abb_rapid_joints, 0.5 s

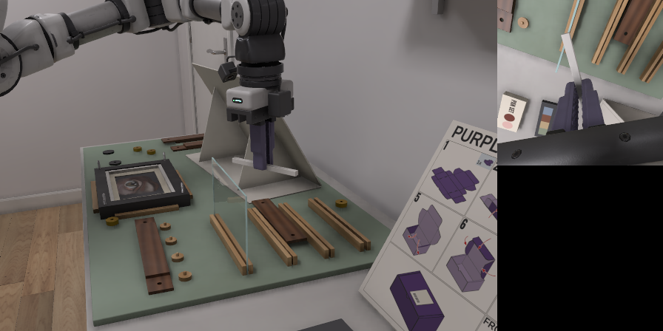R joints -31 103 89 112 78 86 -25, 652 -200 204, 0 0 -100, 83 56 0, 7. Torso joints 685. Base. Camera 405 -926 456, 28 91 -32, 95 -30 -4
MoveAbsJ [-30.8,102.9,89.4,111.9,78.0,85.9,-24.7], vmax, fine, tool0;
g_MoveTo 6.8;
Set_torso [685.0];
Set_base [0.0,0.0,0.0];

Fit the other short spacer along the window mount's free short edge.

MoveAbsJ [-30.9,102.9,89.3,112.0,78.0,85.9,-24.6], vmax, fine, tool0;
g_MoveTo 0.0;
Set_base [-12.7,25.2,3.3];
